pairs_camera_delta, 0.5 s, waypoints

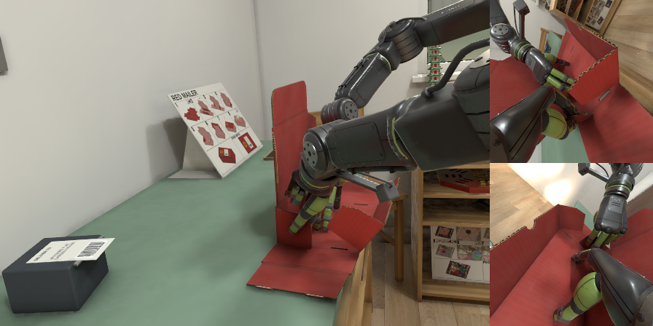R 178 108 867, 0 96 26, -44 24 -87, 96, tips 15 -12 122, 24 106 124, 7 106 126, -10 40 66, -21 39 60. L 99 117 755, -38 83 40, -36 27 -89, 0, tips 10 -38 123, 26 -46 124, 8 -50 122, -10 -43 56, -22 -42 50. Base. Camera 1132, -10 -96 -25

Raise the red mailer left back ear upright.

R: position x=+8 y=+15 z=+5 rotation rx=-0.3 ry=-0.1 rz=-1.2 grip=-7 thumb thumb_x=+3 thumb_y=+5 thumb_z=+1 index index_x=+0 index_y=+0 index_z=+1 middle middle_x=+2 middle_y=-6 middle_z=+2 ring ring_x=+0 ring_y=+0 ring_z=+0 little little_x=+0 little_y=+0 little_z=+0 | L: position x=+3 y=-3 z=+1 rotation rx=-0.9 ry=+0.6 rz=-0.9 grip=+1 thumb thumb_x=+9 thumb_y=-29 thumb_z=-13 index index_x=-7 index_y=+11 index_z=-5 middle middle_x=-3 middle_y=+10 middle_z=-5 ring ring_x=+0 ring_y=+0 ring_z=+0 little little_x=+0 little_y=+0 little_z=+0 | base forward=+0 left=+0 turn_left=+0.0
